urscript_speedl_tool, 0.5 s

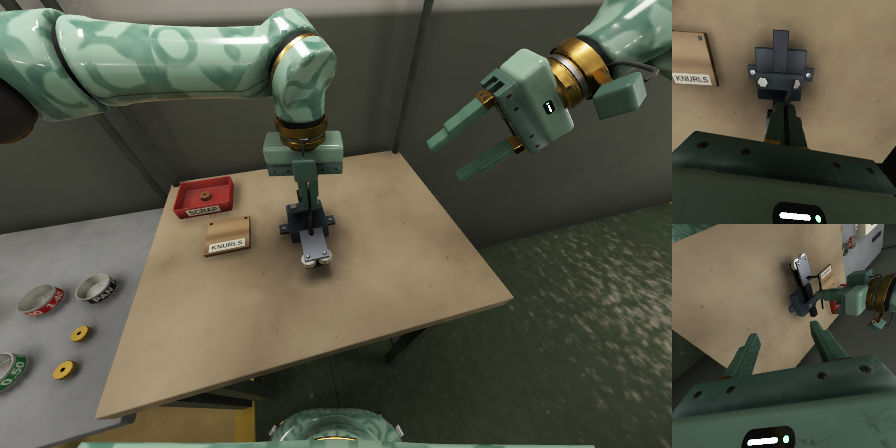R 171 189 287, -64 77 1, -77 -64 1, 70. L -48 286 299, -1 100 0, 100 1 8, 4. Base. Camera 390, 0 76 65, 100 0 0

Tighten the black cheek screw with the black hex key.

speedl(in_tool([0.000, 0.000, 0.000, 0.00, 0.00, 0.00]), a=5) # right
rq_move(92) # right
speedl(in_tool([0.000, 0.000, 0.002, 0.00, 0.00, 0.00]), a=5) # left
rq_move(218) # left
set_base([0.000, 0.000, 0.000])
